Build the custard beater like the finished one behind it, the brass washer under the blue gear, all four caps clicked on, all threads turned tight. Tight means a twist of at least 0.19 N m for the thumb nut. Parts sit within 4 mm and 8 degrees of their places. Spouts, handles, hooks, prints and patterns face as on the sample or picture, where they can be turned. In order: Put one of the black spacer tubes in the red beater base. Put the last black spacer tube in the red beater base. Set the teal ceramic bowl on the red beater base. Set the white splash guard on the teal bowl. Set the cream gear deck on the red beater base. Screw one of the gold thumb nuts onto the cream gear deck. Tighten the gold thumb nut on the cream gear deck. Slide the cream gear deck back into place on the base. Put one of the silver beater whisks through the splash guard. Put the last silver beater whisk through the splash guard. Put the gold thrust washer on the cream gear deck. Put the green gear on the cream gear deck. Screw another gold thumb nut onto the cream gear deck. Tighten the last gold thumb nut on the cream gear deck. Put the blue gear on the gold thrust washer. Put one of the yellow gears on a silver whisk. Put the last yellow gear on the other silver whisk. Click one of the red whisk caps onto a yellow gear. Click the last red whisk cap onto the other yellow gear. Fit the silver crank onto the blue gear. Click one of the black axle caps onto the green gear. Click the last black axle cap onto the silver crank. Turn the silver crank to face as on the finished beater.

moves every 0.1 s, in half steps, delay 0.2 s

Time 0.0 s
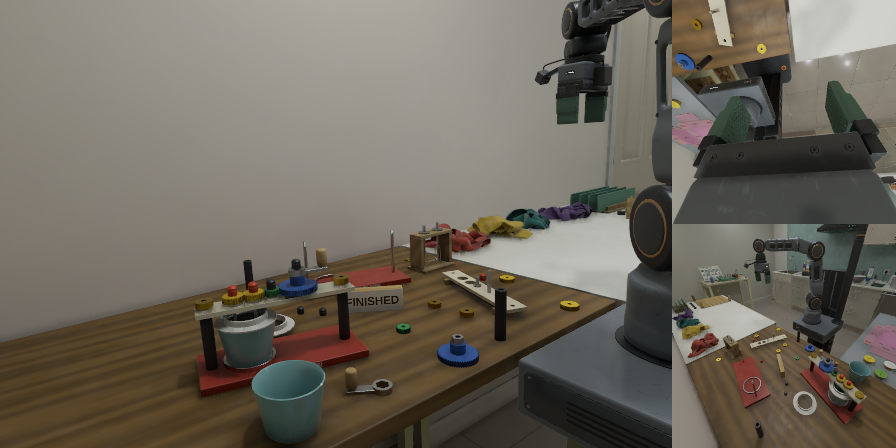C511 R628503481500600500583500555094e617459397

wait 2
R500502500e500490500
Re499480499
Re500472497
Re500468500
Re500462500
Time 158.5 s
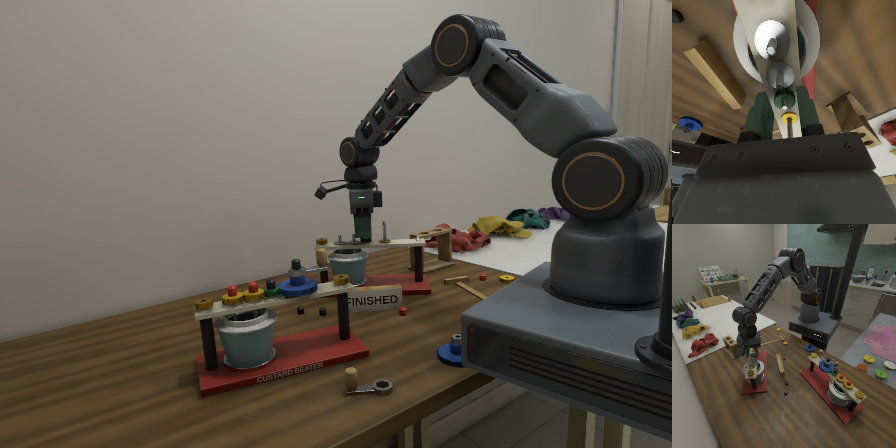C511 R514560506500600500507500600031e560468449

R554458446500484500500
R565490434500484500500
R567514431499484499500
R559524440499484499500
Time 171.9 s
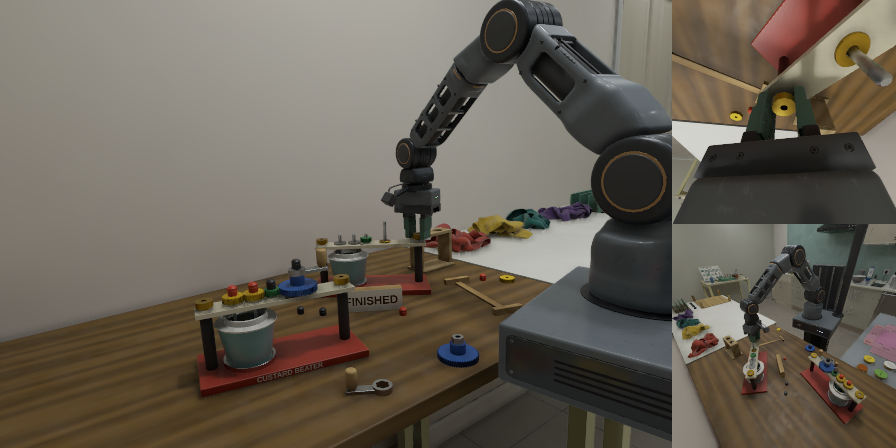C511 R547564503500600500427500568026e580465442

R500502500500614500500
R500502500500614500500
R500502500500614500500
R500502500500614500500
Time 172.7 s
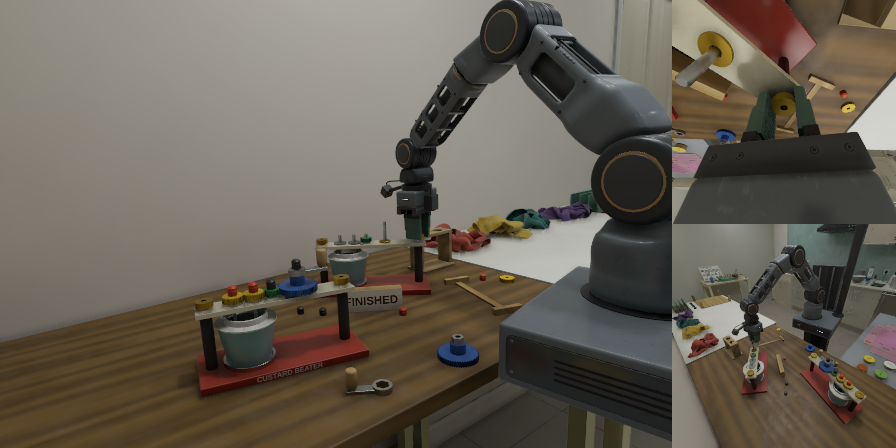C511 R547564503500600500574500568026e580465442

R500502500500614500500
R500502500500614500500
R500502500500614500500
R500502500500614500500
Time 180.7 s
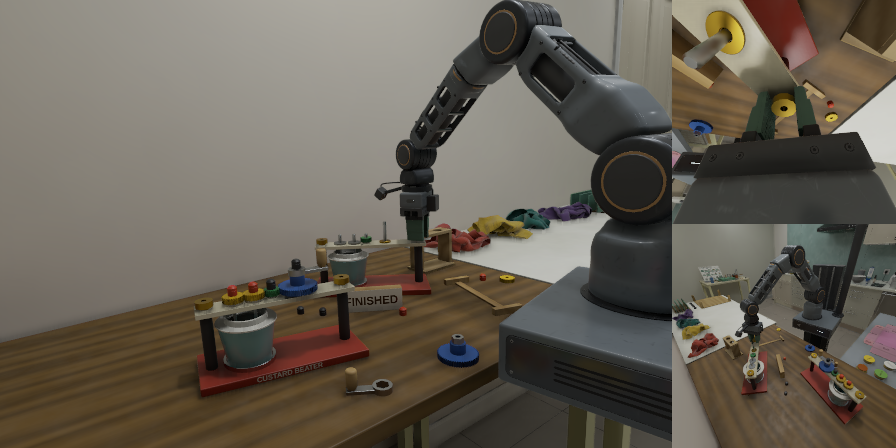C511 R547564503500600500555500583027e580465442

R500500500500608500500
R500500500500606500500
R500500500500608500500
R500500500500610500500
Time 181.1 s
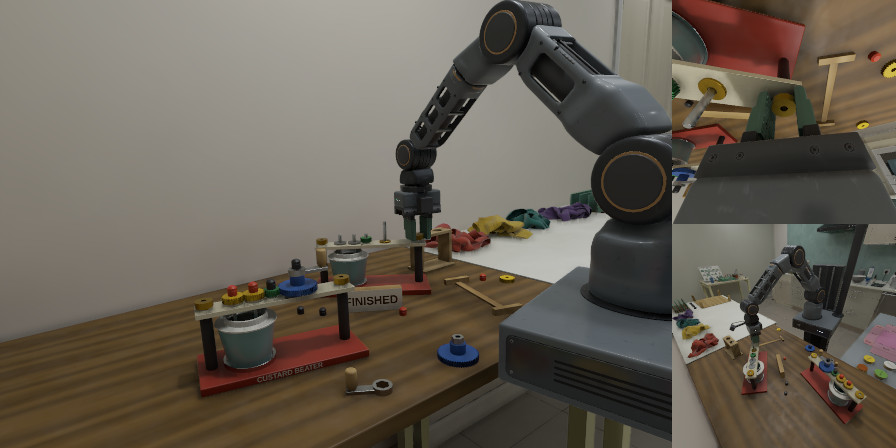C511 R547565503500600500598500520027e580465442

R500500500500610500500
R500500500500608500500
R500500500500608500500
R500500500500608500500
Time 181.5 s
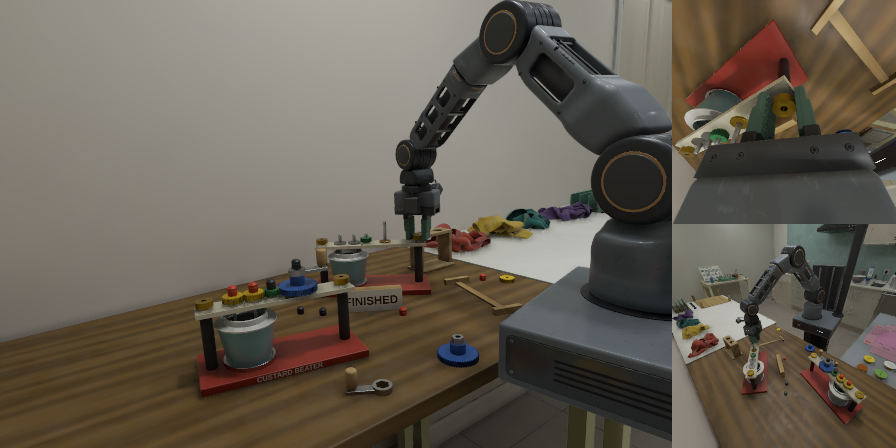C511 R547565503500600500583500444027e580465442

R500500500500608500500
R500500500500608500500
R500500500500610500500
R500500500500608500500
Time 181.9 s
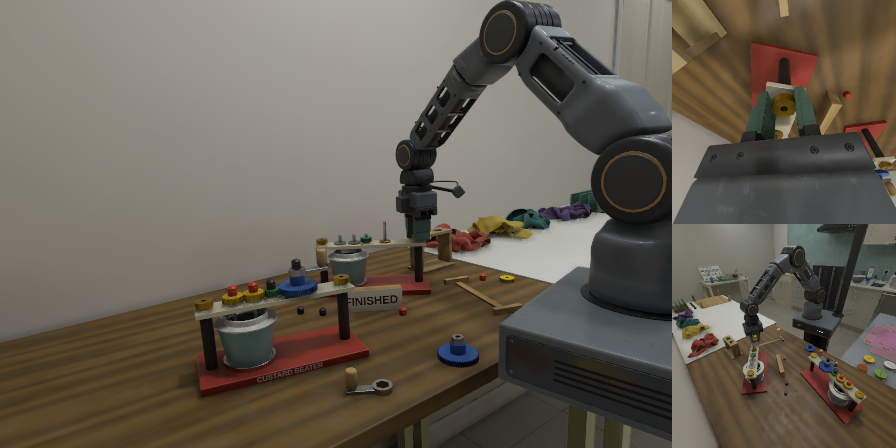C511 R547565503500600500520500402027e580465442

R500500500500606500500
R500500500500602500500
R500500500500564500500
R500500500500524500500
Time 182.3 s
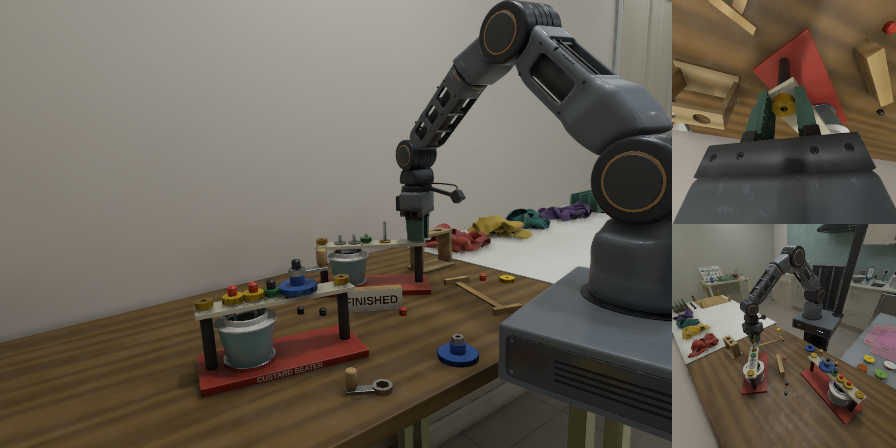C511 R547565503500600500444500417027e580465442

hold
hold
R500500500500500500510
R500500500500500500507
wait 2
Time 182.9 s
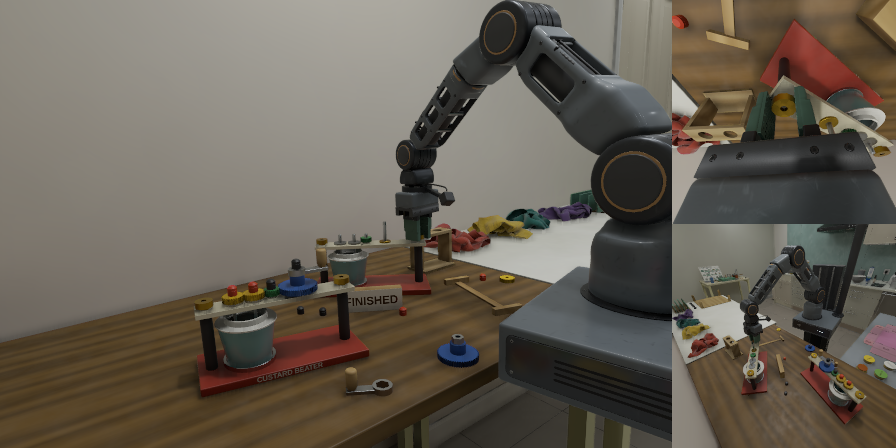C511 R547565503500600500423500436027e580465442

R500500500500494500500
R500500500500456500500
R500500500500416500500
R500500500500396500500
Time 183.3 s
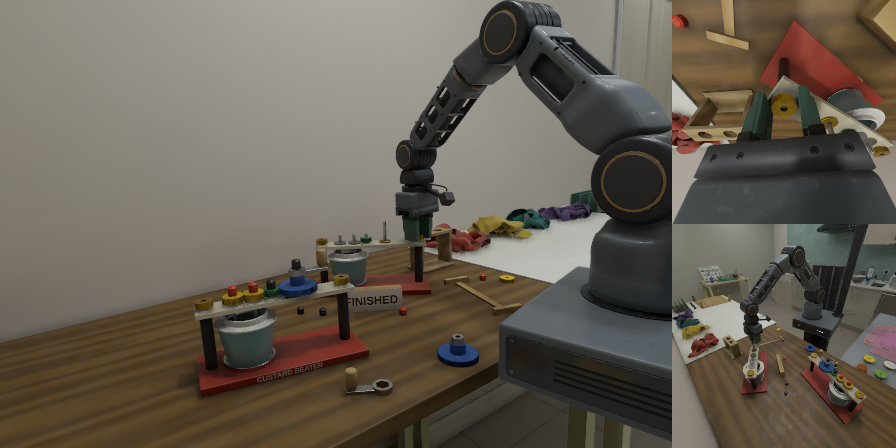C511 R547565503500600500424500435034e580465442

R500500500500392500500
R500500500500392500500
R500500500500392500500
R500500500500392500500
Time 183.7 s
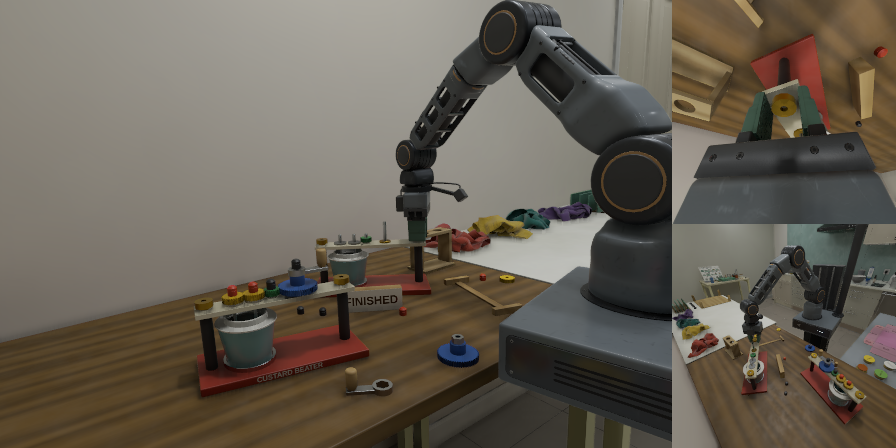C511 R547565503500600500481500402034e580465443

R500498500500392500500
R500498500500392500500
R500500500500392500500
R500500500500392500500
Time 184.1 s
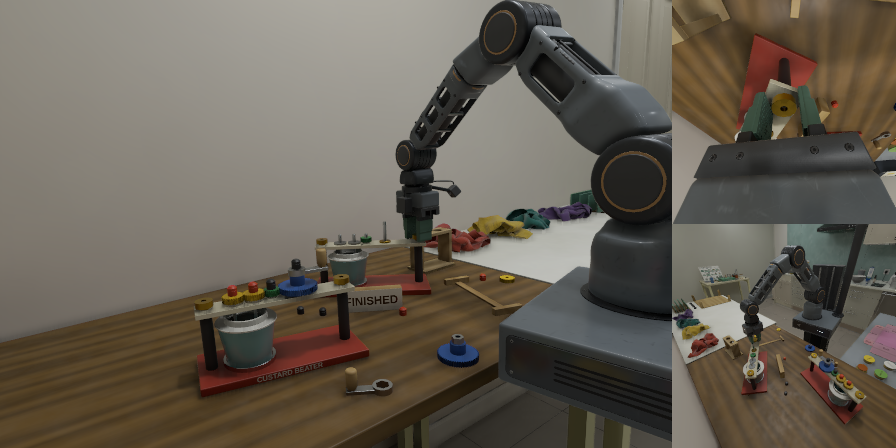C511 R547565503500600500557500417034e580465442

R500500500500392500500
R500500500500392500500
R500500500500390500500
R500500500499392499500
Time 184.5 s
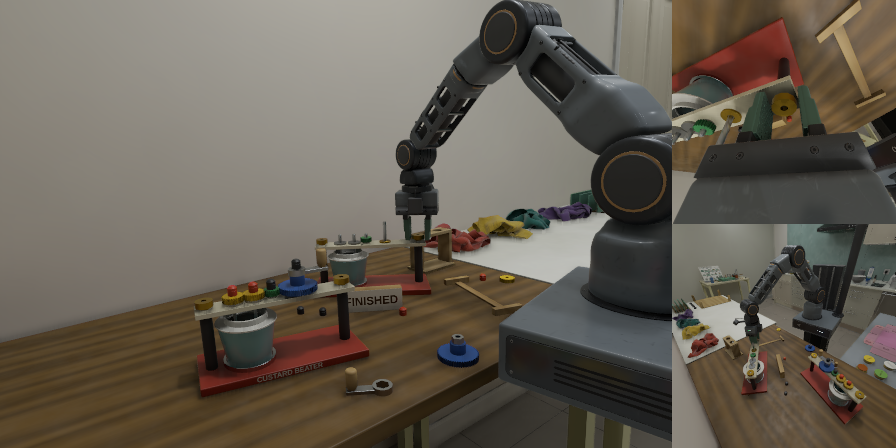C511 R547564503500600500598500481034e580465442

R500500500499394499500
R500500500500392500500
R500500500500390500500
R500500500500392500500
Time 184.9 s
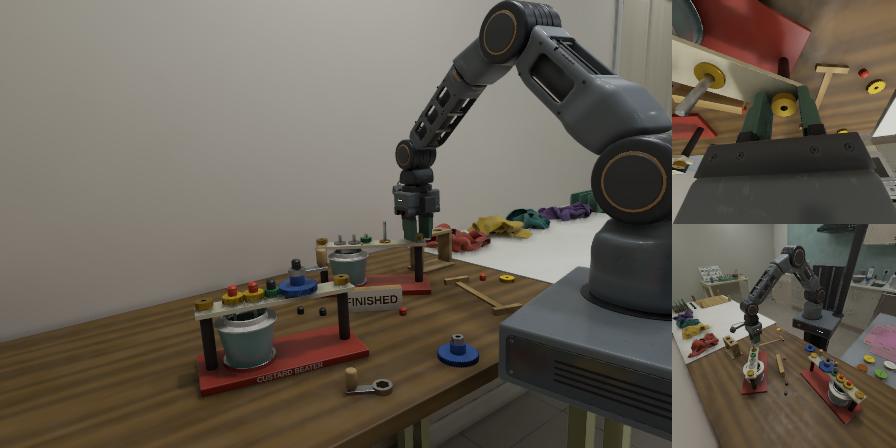C511 R547565503500600499583500556034e580465443

R500500500500392500500
R500500500500390500500
R500500500500392500500
R500500500500392500500
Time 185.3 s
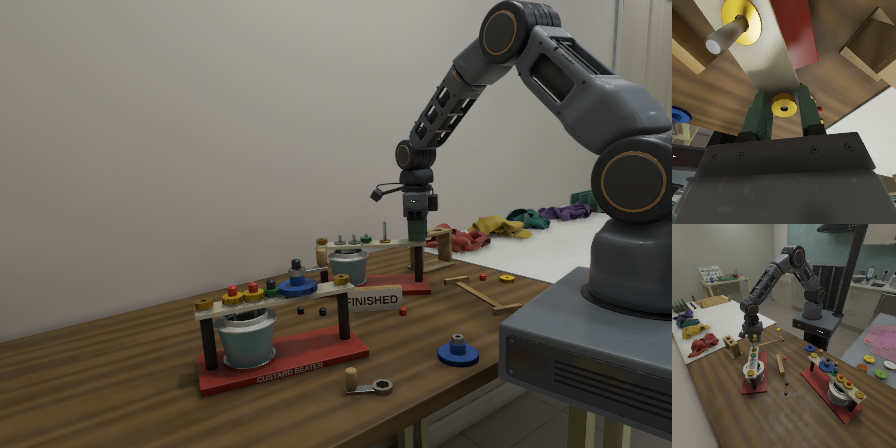C511 R547565503500600500519500598034e580465442

R500500500500392500500
R500500500500392500500
R500500500500392500500
R500500500500392500500
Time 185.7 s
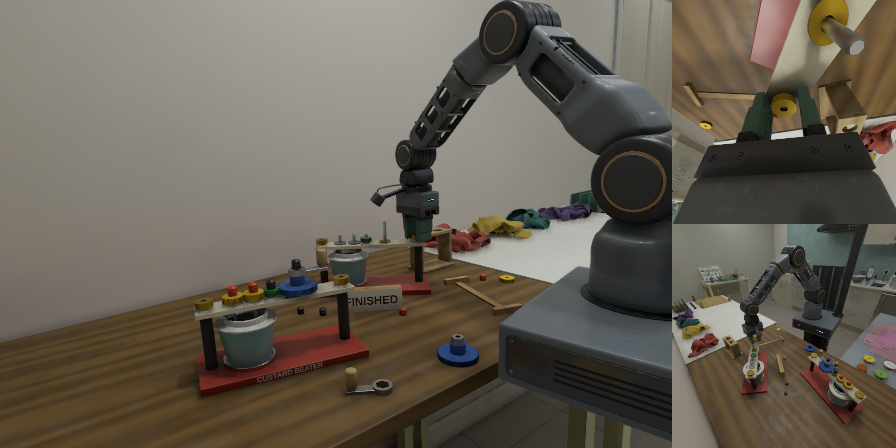C511 R547565503500600500444500583034e580465442

R500500500500392500500
R500500500500392500500
R500500500500398500500
R500500500500436500500
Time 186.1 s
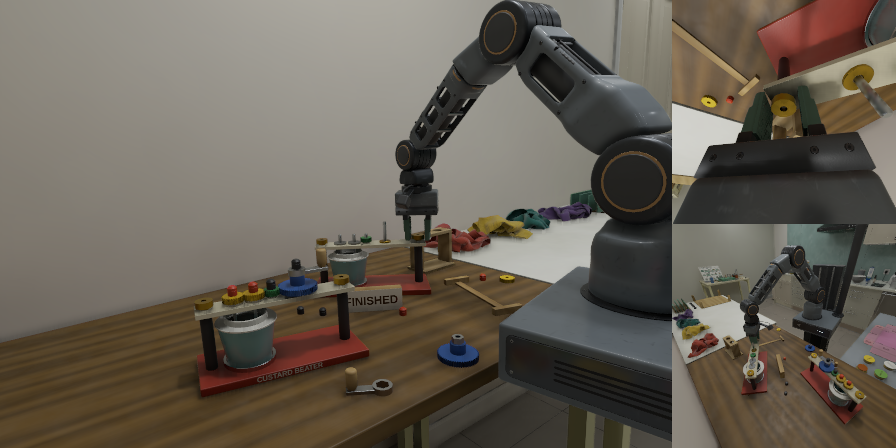C511 R547565503500600500402500518034e580465442

R500500500500476500500
hold
R501500501500500500484
hold
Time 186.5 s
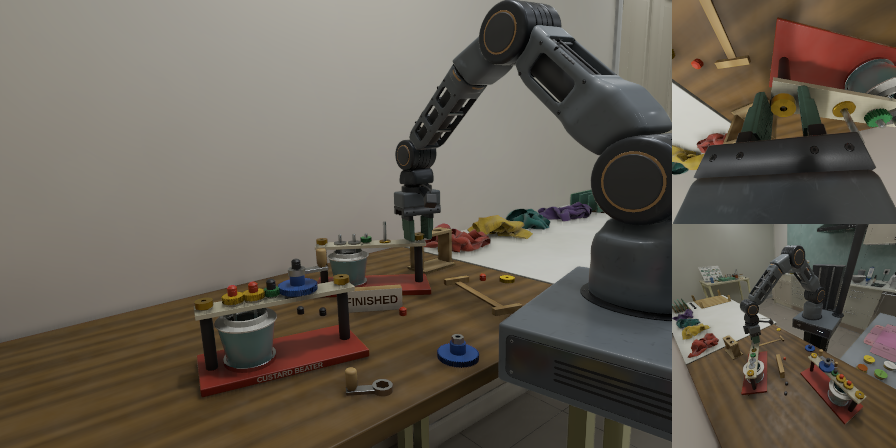C511 R547565503500600500405500470034e580465442

hold
hold
hold
hold
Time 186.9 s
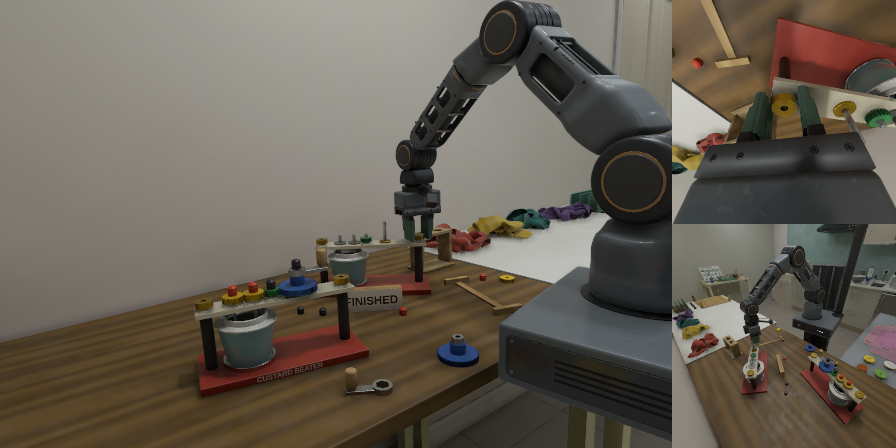C511 R547565503500600500405500470029e580465442

hold
hold
R500500500500544500500
R500500500500588500500
R499500499500606500500
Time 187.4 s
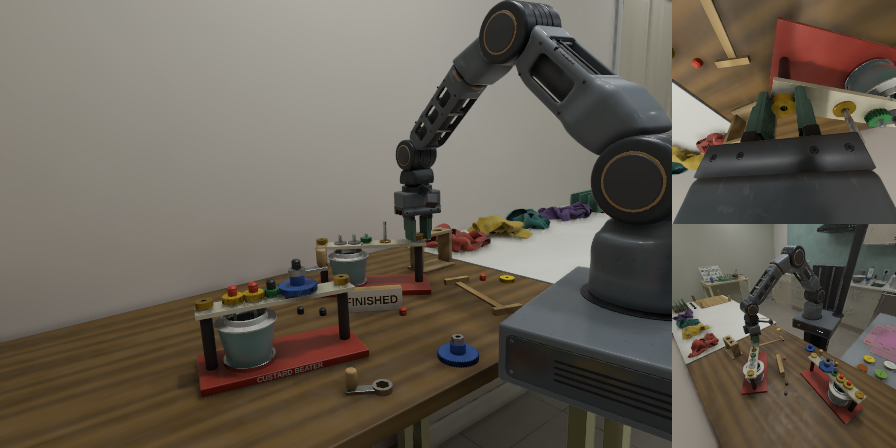C511 R547565503500600500404500473027e580465442

R499500499500608500500
R499500499500608500500
R499500499500608500500
R500500500500608500500
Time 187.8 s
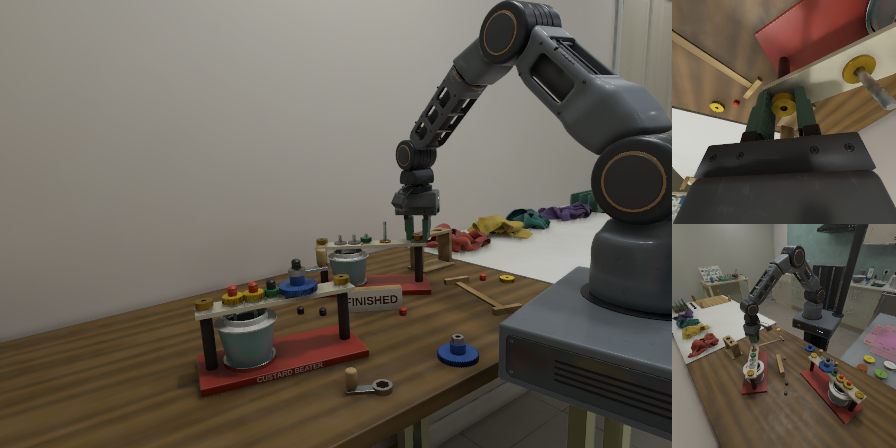C511 R547565503500600500412500547027e580465442

R500498500500608500500
R500498500500608500500
R500498500500608500500
R500498500500608500500
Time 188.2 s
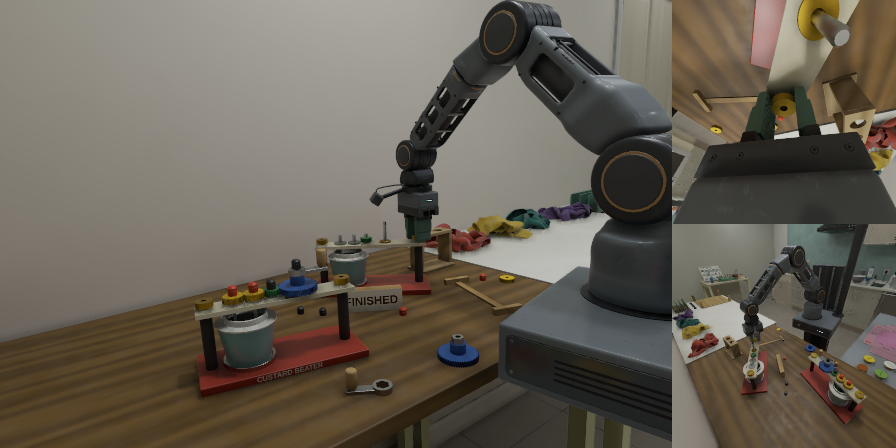C511 R547565503500600500471500596027e580465443

R500498500500608500500
R500498500500608500500
R500498500500610500500
R500498500500608500500
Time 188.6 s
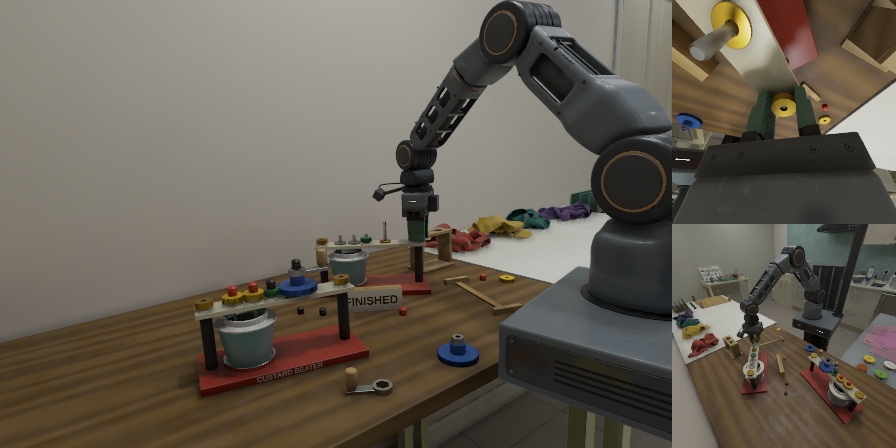C511 R547565503500600499547500588027e580465443

R499498501500608500500
R499498501500608500500
R500498500500608500500
R500498500500608500500
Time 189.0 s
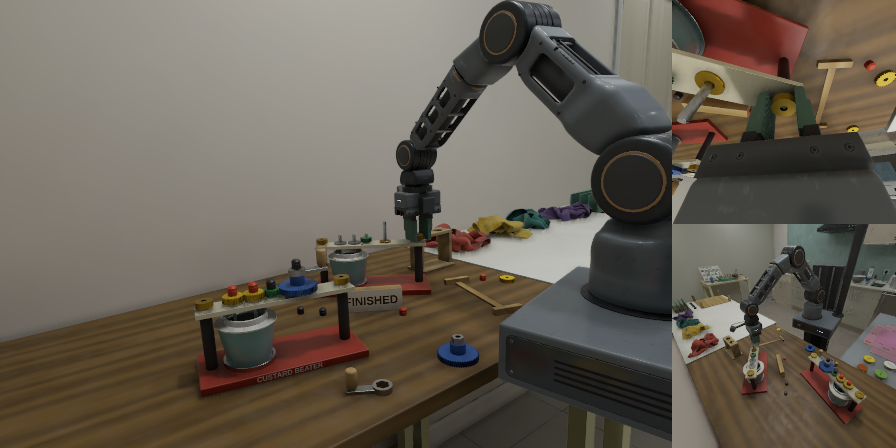C511 R547565503500600499596500529027e580465443

R500498500500608500500
R500498500500608500500
R500498500500610500500
R500498500500610500500
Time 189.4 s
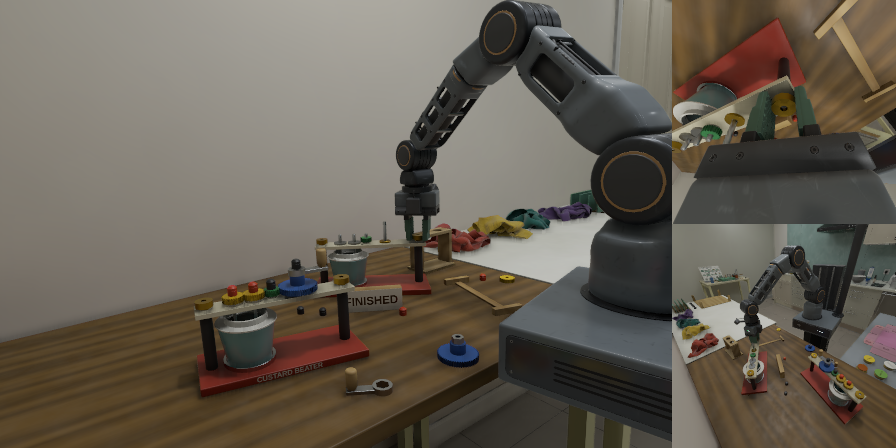C511 R547565503500600500588500453027e580465443

R500498500500610500500
R501498499500608500500
R501498499500608500500
R501498499500608500500
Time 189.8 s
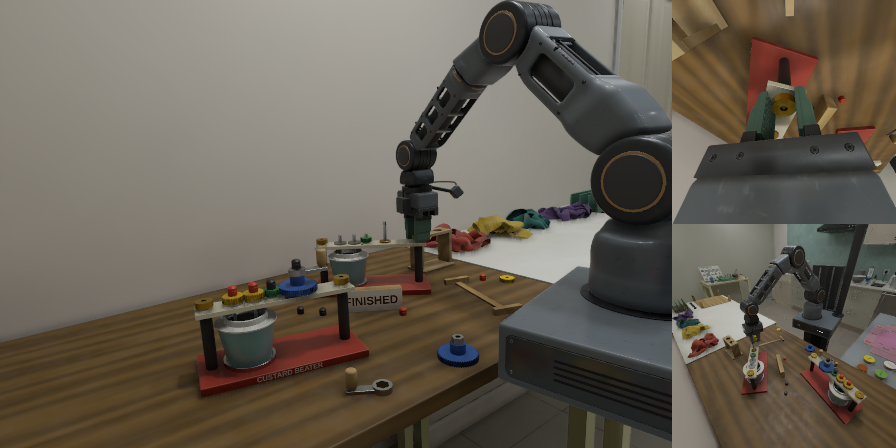C511 R547565503500600500529500404027e580465443

R501498499500608500500
R501498499500608500500
R500498500500600500500
R500498500500564500500
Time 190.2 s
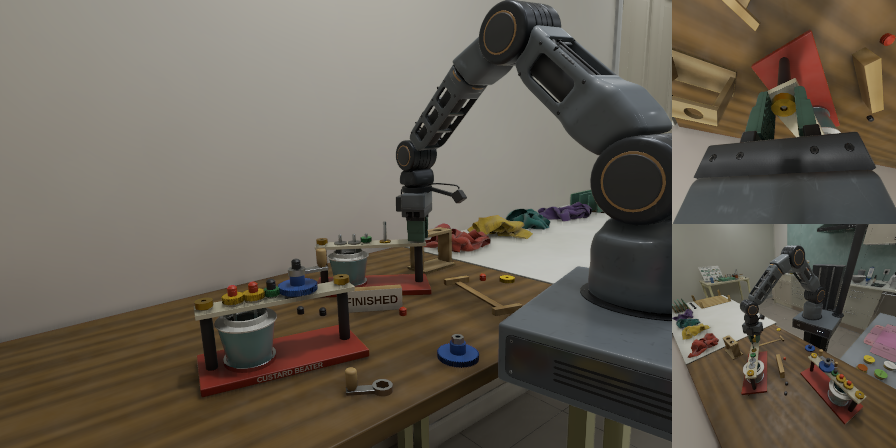C511 R547565503500600500453500412027e580465442

R500498500500526500500
hold
hold
hold
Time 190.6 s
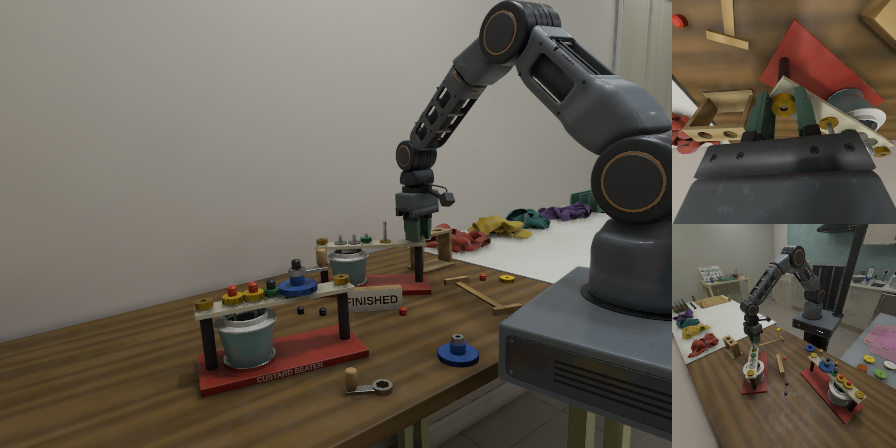C511 R547565503500600500423500436027e580465443

hold
R500496500
hold
hold
R500496500500500500510
R500496500500500500507
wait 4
R501500499499476499500
R501500499499434499500
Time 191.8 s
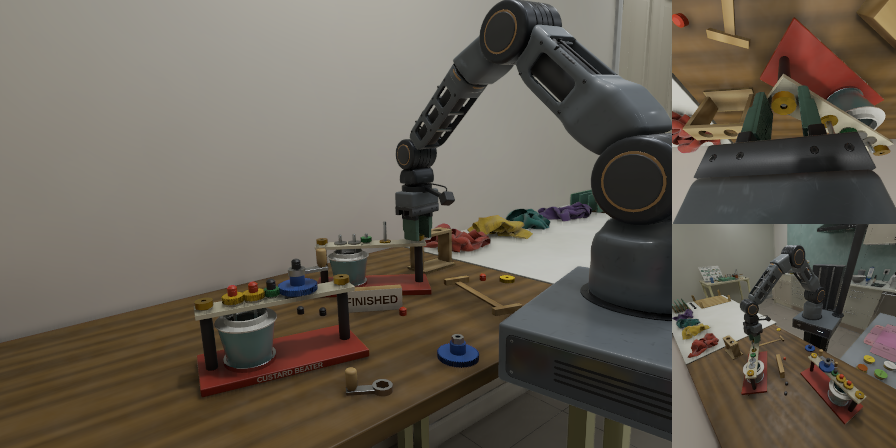C511 R547564503500600500423500436034e580465442

R499500499500402500500
R500502500500392500500
R500500500500390500500
R500500500500390500500
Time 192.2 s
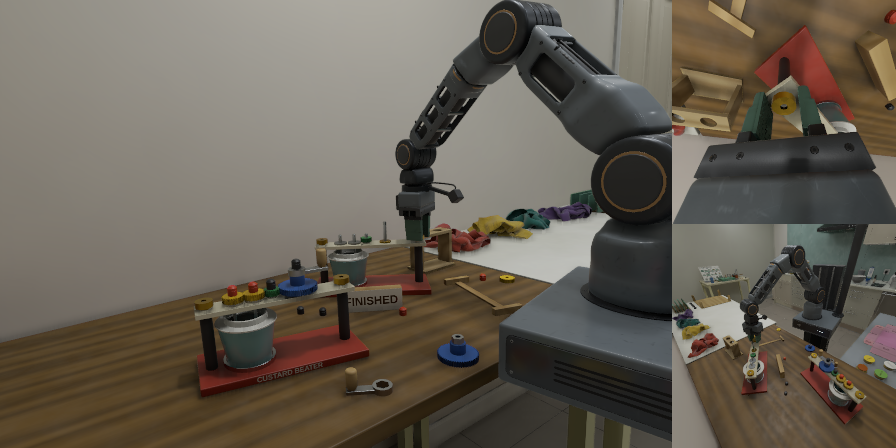C511 R547564503500600500454500411034e580465442

R500500500500390500500
R500500500500390500500
R500500500500390500500
R500500500500392500500
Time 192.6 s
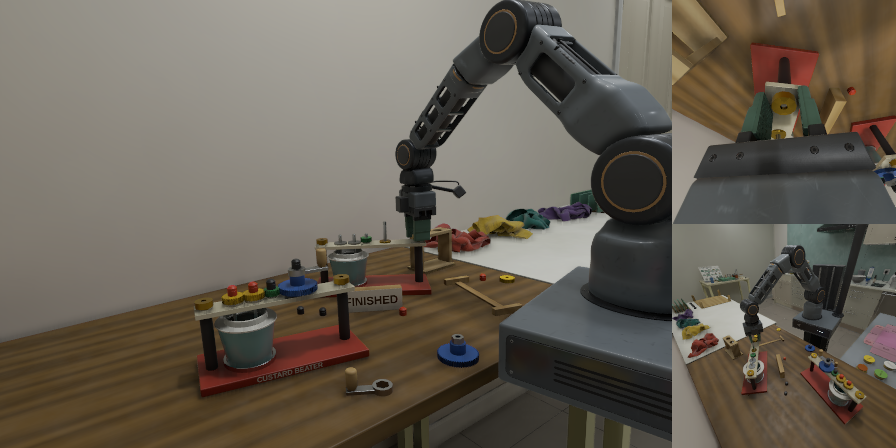C511 R547564503500600500532500405034e580465442

R500500500499392499500
R500500500499390499500
R500500500500390500500
R500500500500390500500
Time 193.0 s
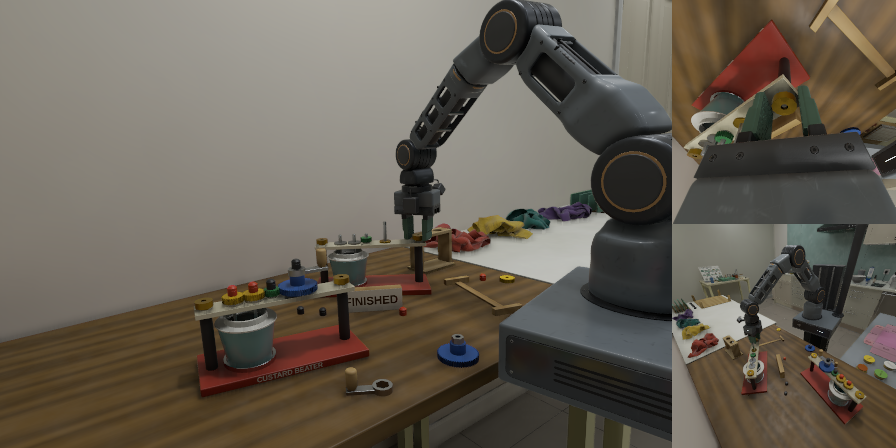C511 R547564503500600500590500456034e580465442

R500498500500390500500
R500500500500390500500
R500500500500392500500
R500500500499392499500
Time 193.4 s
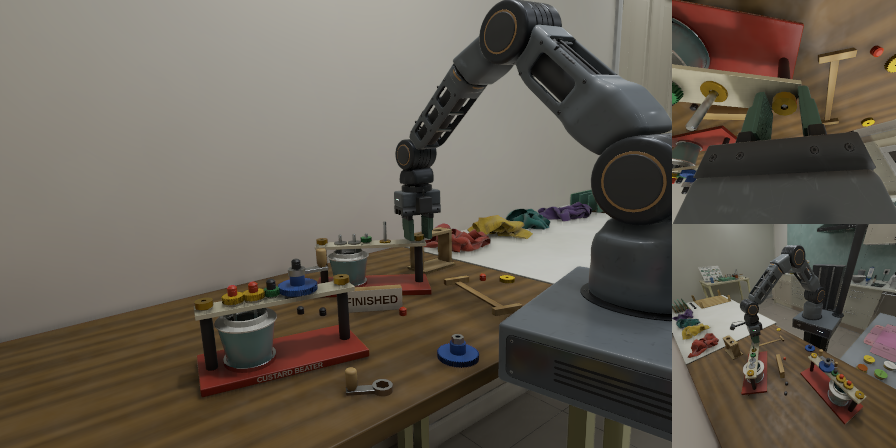C511 R547564503500600500594500534034e580465442

R500500500499390499500
R500500500500390500500
R500500500500390500500
R500500500500390500500
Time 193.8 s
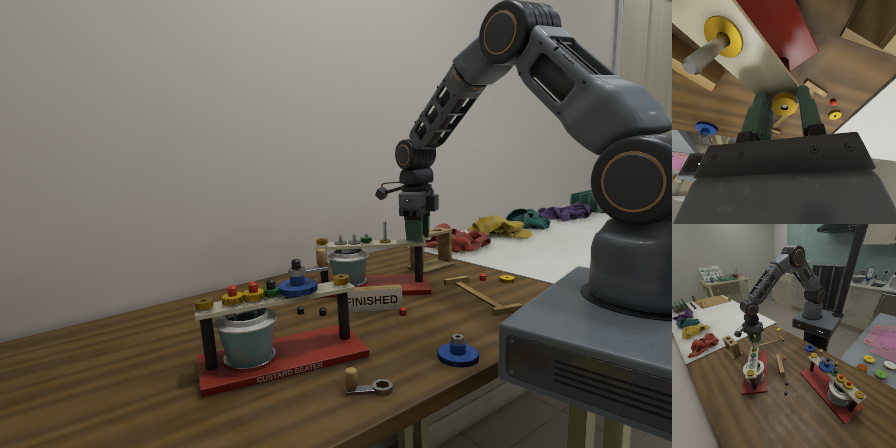C511 R547564503501600500542500591034e580465442

R500500500500392500500
R500500500500392500500
R500500500500414500500
R500500500500456500500
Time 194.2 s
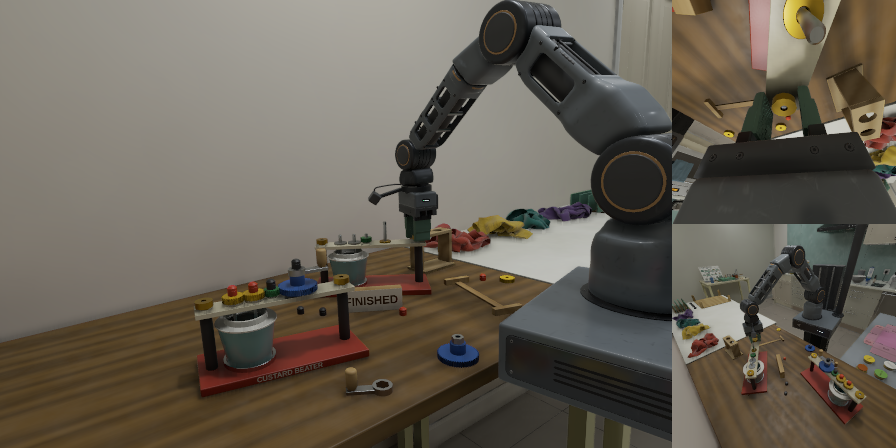C511 R546564503500600500465500594034e580465442

hold
hold
R500500500500500500484
hold
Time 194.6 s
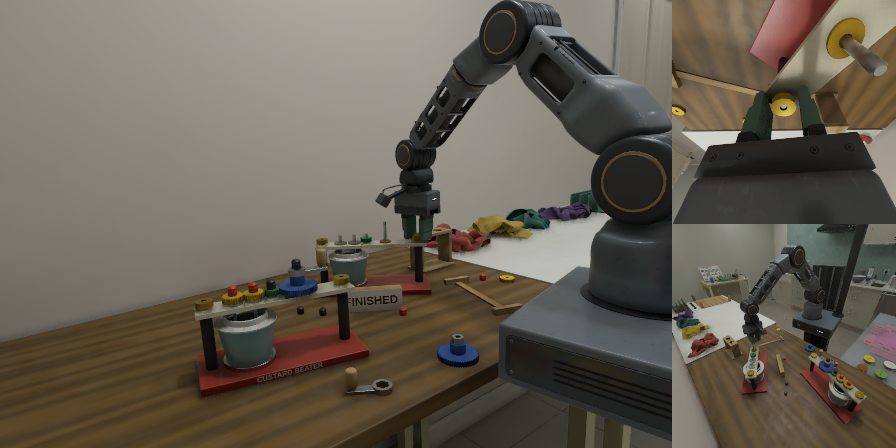C511 R547564503500600500432500573034e580465442

hold
hold
hold
hold
hold
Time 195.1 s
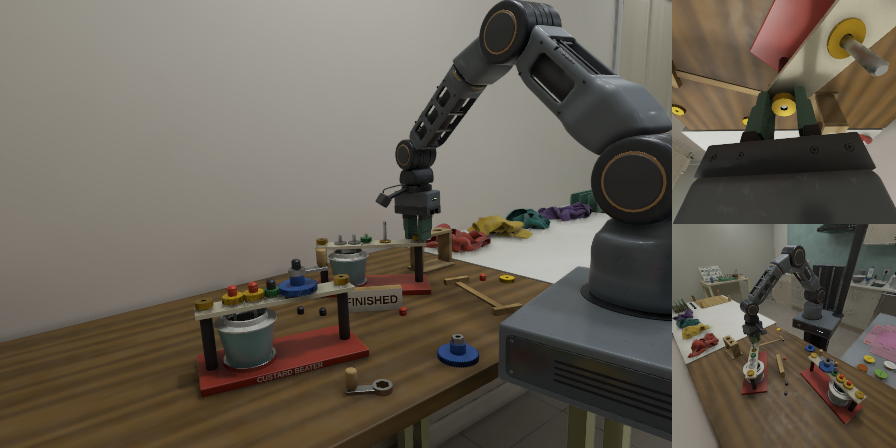C511 R547564503500600500432500573027e580465442

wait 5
R500502500500544500500
R500502500500588500500
R500502500500608500500
R500502500500610500500
R500502500500610500500
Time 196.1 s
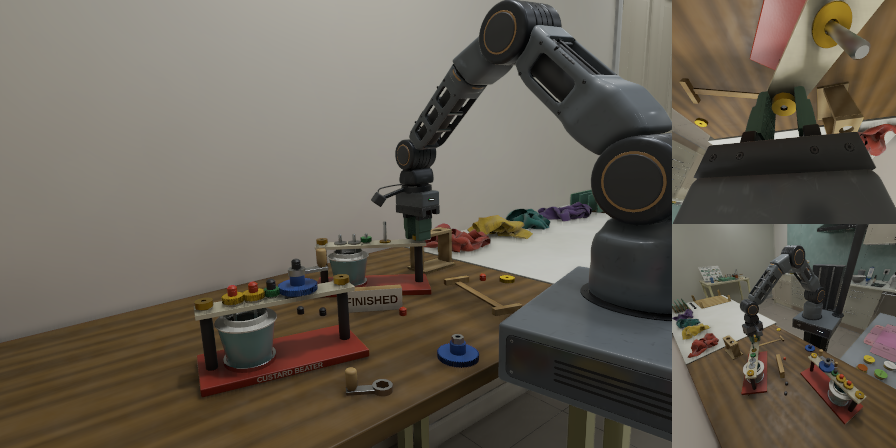C511 R547564503500600500457500590027e580465442

R500502500500610500500
R500502500500610500500
R501502499500610500500
R501502499500608500500
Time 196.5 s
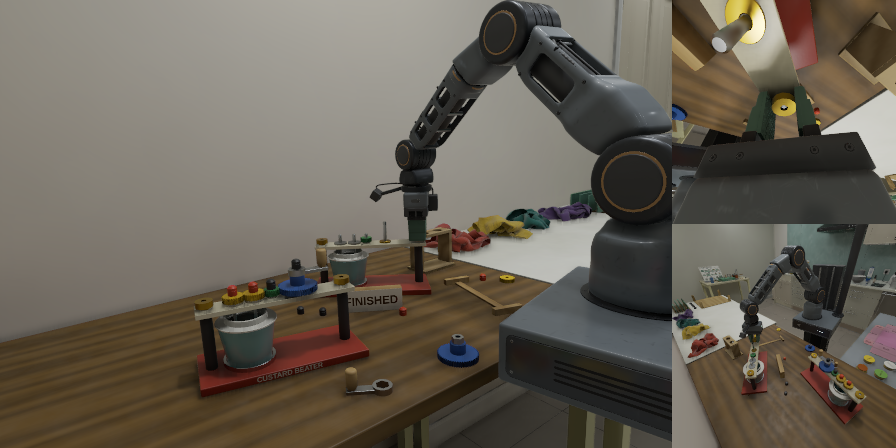C511 R547565503500600500534500594027e580465443

R501502499500610500500
R501502499500610500500
R500502500500610500500
R499502499500610500500
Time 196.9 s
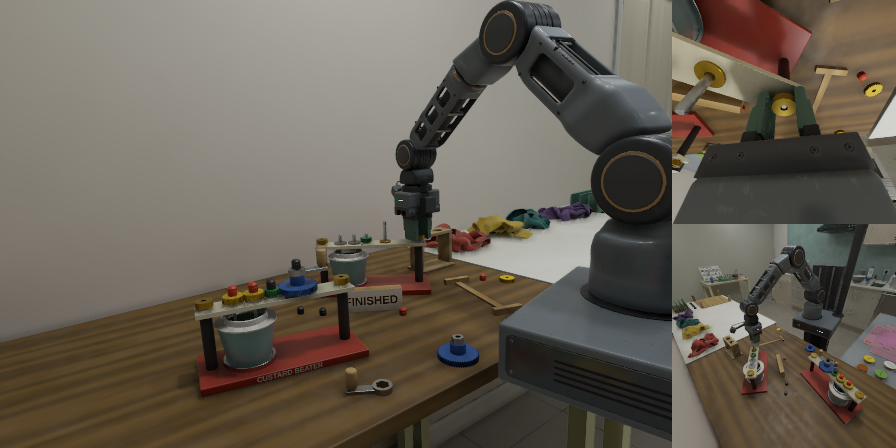C511 R547565503500600499591500542027e580465443

R499502499500610500500
R499502499500608500500
R499502499500608500500
R499502499500610500500
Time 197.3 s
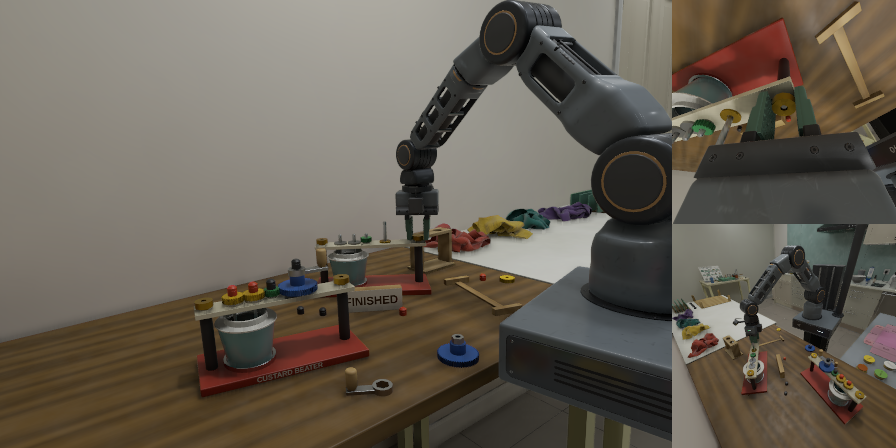C511 R547565503500600500593500463027e580465443

R499502499500608500500
R499502499500610500500
R499502499500610500500
R497502500500610500500
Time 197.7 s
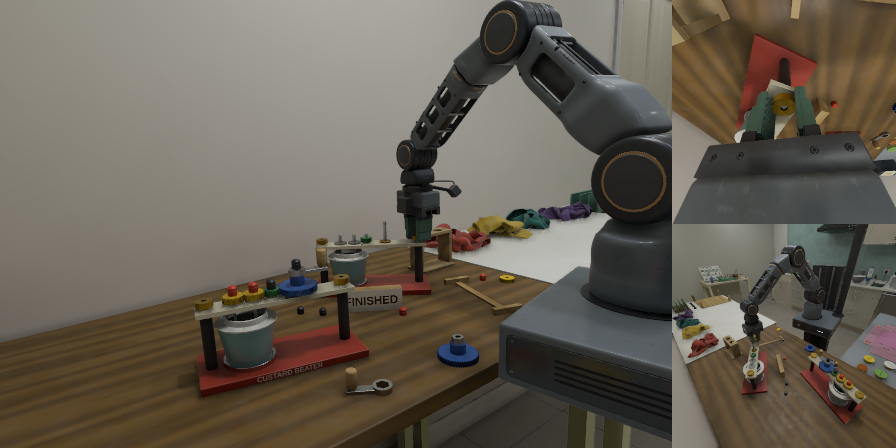C511 R547565503500600500540500408027e580465443

R497502500500608500500
R497502500500610500500
R497502500500602500500
R499502501500564500500
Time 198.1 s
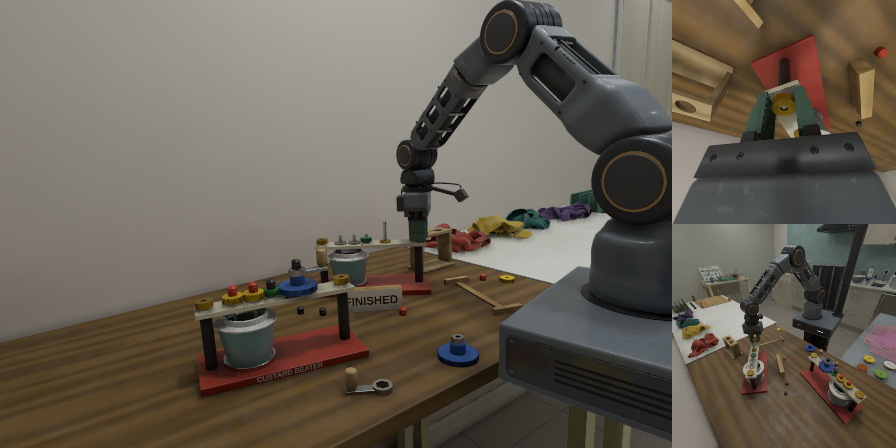C511 R547565503500600500462500407027e580465442

R499502501500524500500
hold
hold
R500500500500500500500
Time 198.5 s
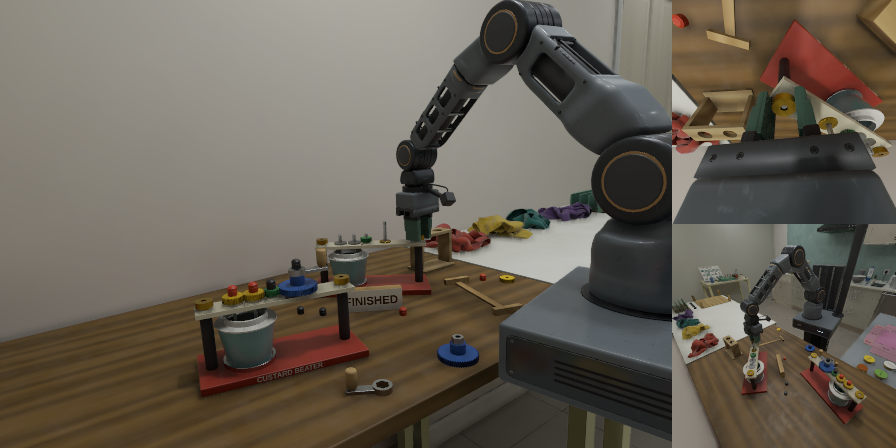C511 R547565503500600500423500436027e580465442

hold
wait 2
R500500500500500500510
R500500500500500500507
hold
